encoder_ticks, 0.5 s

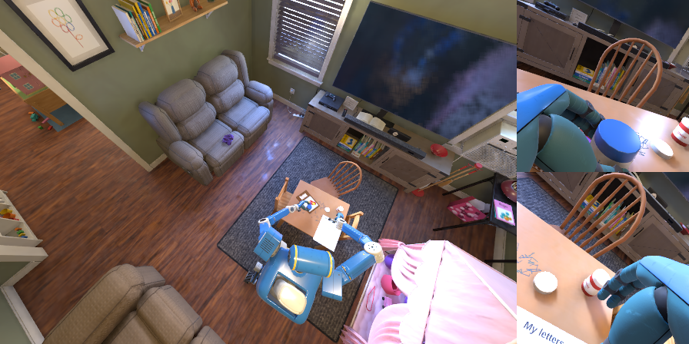R joints 92 53 -126 97 -140 39 -69, 616 -226 678, 1 0 -100, 98 -17 1, 65, tips 15 7 124, 21 87 126, 4 87 125. L joints 20 20 -35 68 95 -10 7, 620 23 593, 20 -89 -40, -98 -22 0, 40, tips 16 -17 125, 21 -71 125, 5 -72 125. Torso joints 461. Base. Camera -74 251 2292, 40 22 -89, 52 -86 3
3098,2647,620,3157,457,2496,1264,65,15,7,124,21,87,126,4,87,125,2278,2279,1644,2821,3130,1935,2126,40,16,-17,125,21,-71,125,5,-72,125,461,0,0,2048

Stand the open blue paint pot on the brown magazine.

3090,2693,636,3210,438,2520,1255,65,15,7,124,21,86,126,4,87,126,2391,2121,1923,2485,3311,1793,1700,25,20,-61,109,20,-45,116,5,-56,120,462,0,0,2048
